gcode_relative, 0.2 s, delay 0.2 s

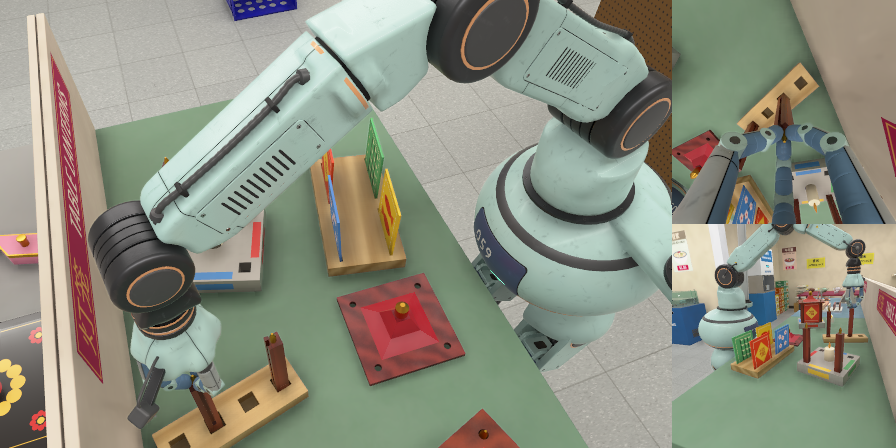R 603 109 984, 2 0 -100, 51 -86 1, 4, tips 0 -10 146, 9 5 146, -8 4 146. Base. Camera 540 428 1630, -22 -58 -78, -94 35 1

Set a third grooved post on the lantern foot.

G91 G1 X0.8 Y-17.4 Z16.8 A0.0 B-0.2 C5.8 S0.0
M100 (thumb) 0.0 -1.1 0.0
M100 (middle) -1.0 0.1 0.1
